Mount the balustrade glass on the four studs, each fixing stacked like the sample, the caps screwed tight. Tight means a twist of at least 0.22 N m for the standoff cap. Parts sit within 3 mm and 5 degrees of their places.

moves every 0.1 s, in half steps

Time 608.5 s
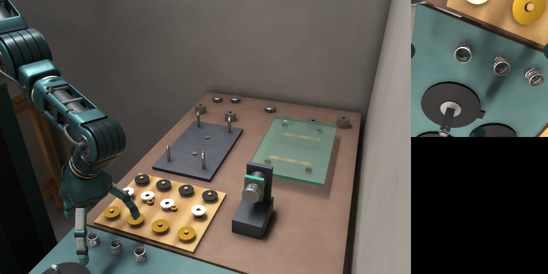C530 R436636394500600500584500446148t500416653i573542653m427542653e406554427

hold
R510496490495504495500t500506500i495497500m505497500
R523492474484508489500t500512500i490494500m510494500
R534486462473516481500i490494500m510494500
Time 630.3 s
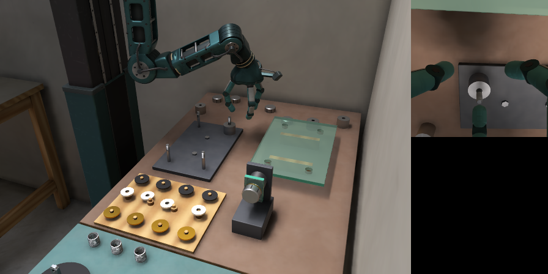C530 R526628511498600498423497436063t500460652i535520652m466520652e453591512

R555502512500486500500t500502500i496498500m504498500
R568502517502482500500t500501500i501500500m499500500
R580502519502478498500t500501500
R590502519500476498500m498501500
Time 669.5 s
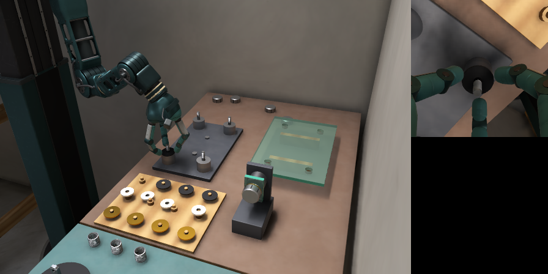C530 R466637474500600500404500529043t500469652i526515652m474515652e407606524

R500468457500474500500
R500486435500458500500
R499502420500444500500m497502500
R498508422500444500500
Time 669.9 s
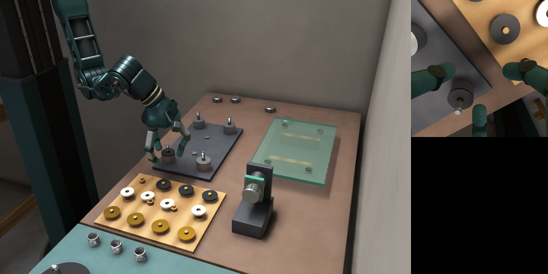C530 R466635459500600500400500494060t500461652i533519652m467519652e412602511

R498510433500450500500i501501500
R498512445500456500500
R499514453500464500500
R498516465500474500500
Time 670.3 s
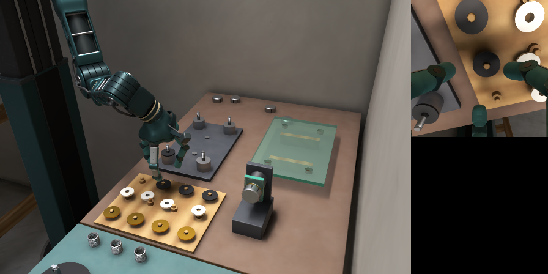C530 R465638448500600501407500464061t500461652i534520652m466519652e417595498

R500514478498484500500
R500508490498492500500
hold
R500500500
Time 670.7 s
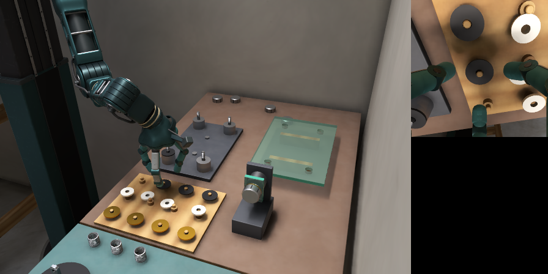C530 R465639446500600500409500459061t500461652i534520652m466519652e417594495

hold
R500504500t500503500i498499500m502499500
R500520502t500504500i497498500m503498500
R500536502t500504500
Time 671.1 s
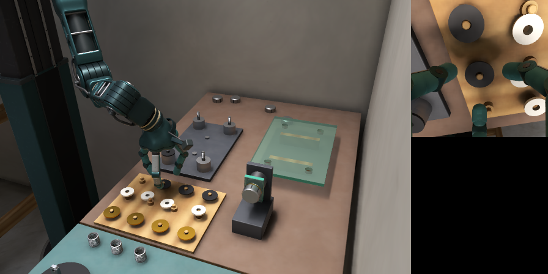C530 R465642446500600500409500459057t500464652i532519652m468518652e417594495

R500536502t500504500i497498500m504498500
R500528502t500504500i497498500
R500516500t500504500m503498500
R500508500t500504501i497498501m503498501
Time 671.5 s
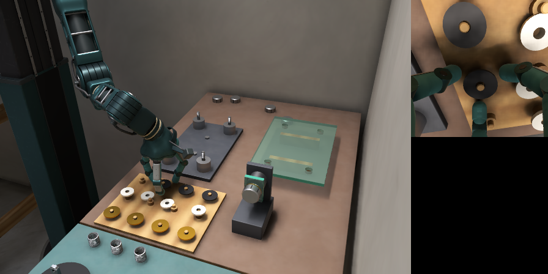C530 R465648446500600500409500459048t500469652i529517652m472516652e417594496

Rt500504501i497498501m503498501
R500502500t500505500i497498500m504498500
Rt500506500i495497500m505497500
Rt500506500i495497500m505497500
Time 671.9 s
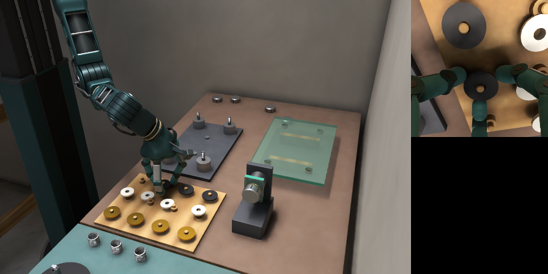C530 R465648446500600500409500459038t500475653i525514652m476514653e417594496

Rt500506500m504497500
Rt500500499i496497500m501500500
R500496500t500505498i496497498m505497498
R500478500t500511495i488493494m513493494
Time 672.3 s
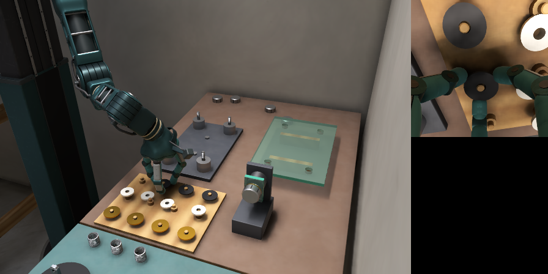C530 R465647446500600500409500459034t500476653i523513653m477513653e417594496

R503456507t500517493i482489490m520489490
R507442528500498500500t500514494i484491492m516491492
R515440552500494500500t500512495m515491493
R521446575502490502500t500513495i483490492m516491493
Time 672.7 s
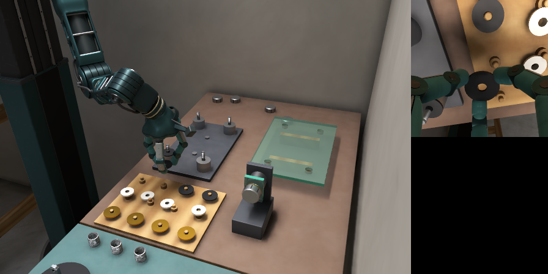C530 R468635454501600500410500457032t500478652i523513652m479512652e417596499

R526458590502488502500t500514494i481489490m518490491
R528468599500486500500t500516493i479488489m520489490
R528474601500484500500t500517492i478487488m521488489
R528478601502484500500
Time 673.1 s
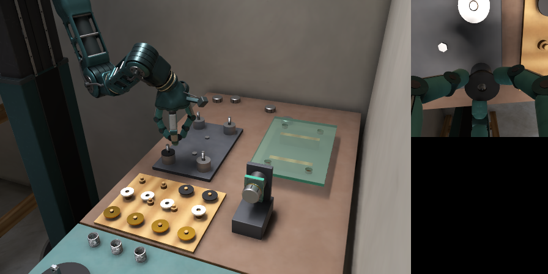C530 R474628476500600499415499447031t500478652i523513652m479512652e419599509

R528482601502482500500
R530486601502480498500
R530488601502480498500
R530490601502478500500
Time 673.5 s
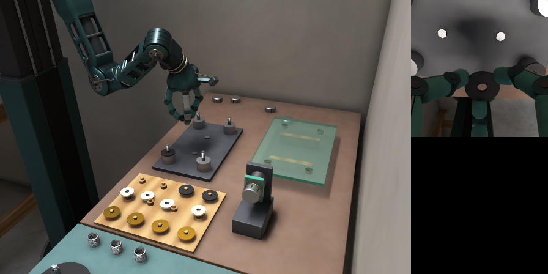C530 R480625498500600500424500435031t500478652i523513652m479512652e420602517

R528494601502478500500
R527496593502480500500
R523498582502480500500
R520500569502482498500
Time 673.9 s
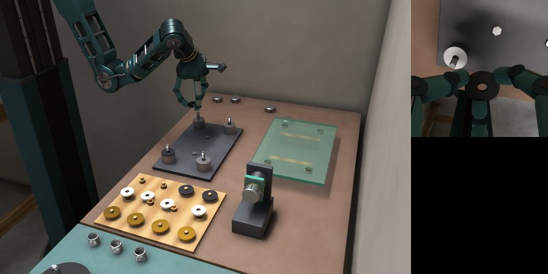C530 R486624518500600500436500423031t500478652i523513652m479512652e423602524

R516504556500486498500
R511508539500492500500
R507508526502494500500m521489489
R504506513t500516493m521489489
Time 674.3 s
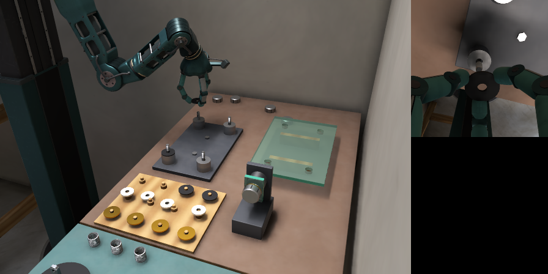C530 R488625526500600500441500419031t500478652i523513652m479512652e424602527

R502502502m521489489
Ri477487488m521489489
Ri477487488m522490489
R500506500m522490489
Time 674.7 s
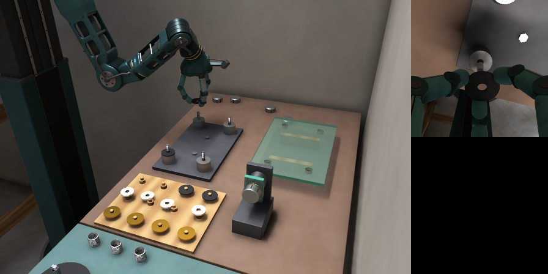C530 R488626526500600501441501419031t500478652i523513652m479512652e424602527

R500534502m522490489
R499556504m522490489
R500544502m522490489
R500522500m522490489
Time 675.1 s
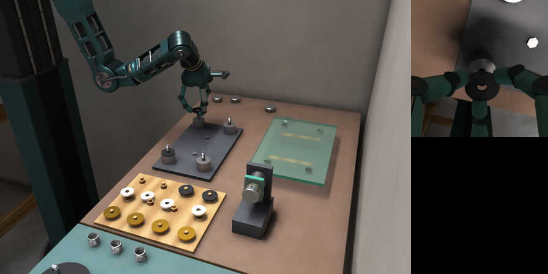C530 R488634526500600501441501419031t500478652i523513652m479512652e420603529

R500510500m522490489
R500510500m522490489
R500518500m522490489
R500524500m522490489
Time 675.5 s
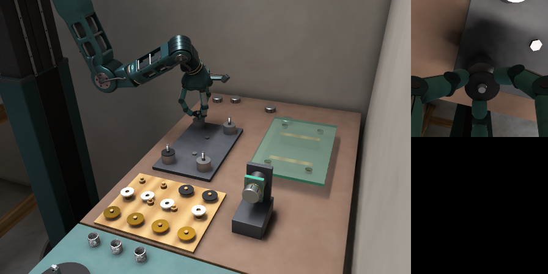C530 R488638526500600501441501419031t500478652i523513652m479512652e419604529

R500526500m522490489
R500526500m522490489
R500514500m522491489
R498504500m522491489
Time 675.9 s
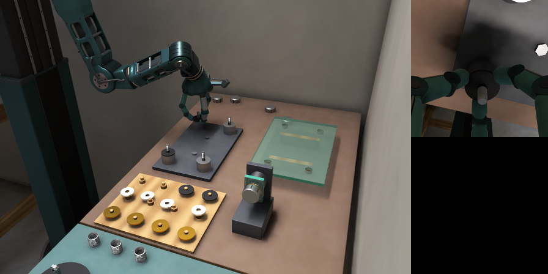C530 R488642526500600501441501419031t500478652i523513652m479512652e418604529

R498504500i477487488m522491489
Ri477487488m522491490
Rt500511495i483491492m515494493
R498504500500504500500t500503499i495497499m505498499
R498504500500506500500t500499500i501500500m499500500
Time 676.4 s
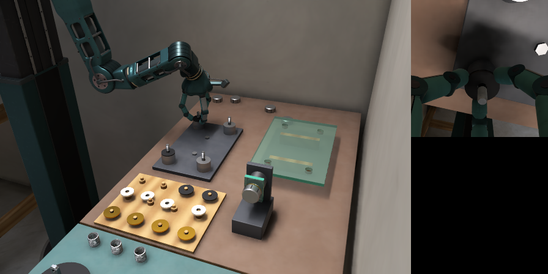C530 R488642526501600501439501420033t500478652i523513653m479512652e417604530

R500504500500506502500t500499500m499501500
R500500500500504502500t500498500i501501500m498501500
R500482500t500498500i501501500m498501500
R499466496500502500500t500492500i505503500m495503500
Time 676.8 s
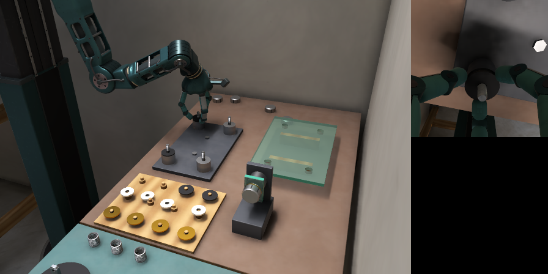C530 R488639526500600501438501422038t500475652i525515653m476514652e417604530

R497456481500506500500t500487500i510506500m490506500
R497458461500512500500t500487500
R494468432500522500500t500492500i505503500m493504500
R493478409500528500500
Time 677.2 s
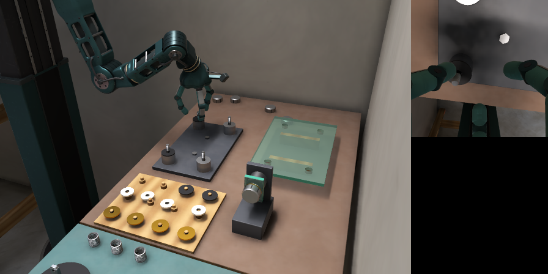C530 R487631515501600501428501430061t500461652i534520653m467519652e420603526

R491484399500528502500
R491488397500528502500
R491490397498528500500
R491492397498528500500
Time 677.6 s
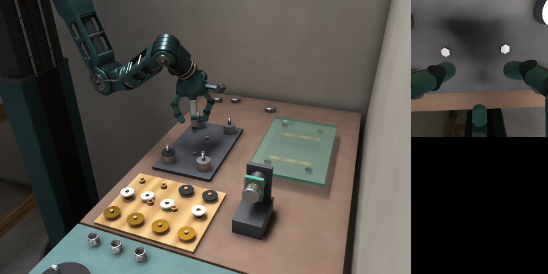C530 R485629492500600501415501447062t500461652i534520653m466519652e422601518

R491496397498528500500
R493498397498526500500
R491500397498524502500
R491502397500522502500
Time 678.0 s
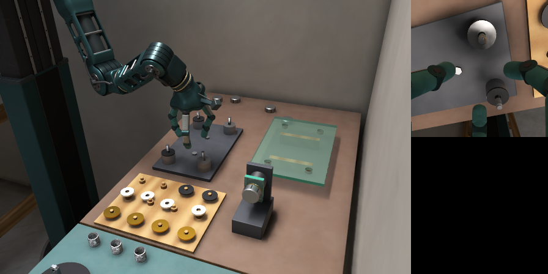C530 R483629469500600500406500465062t500461652i534520653m466520652e424597508

R491506397500522500500
R492510401498520500500
R492516411498516500500
R494522422498514500500
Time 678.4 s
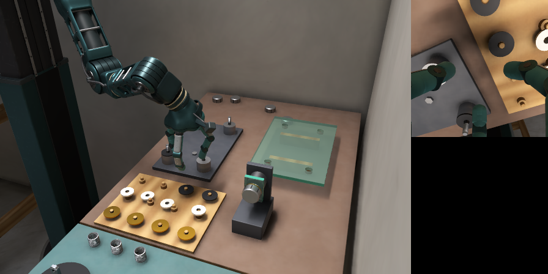C530 R481632448500600501402500479062t500461652i534520653m466520652e426591496

R495528438498510500500
R496530457498508500500
R499530475
R500524488
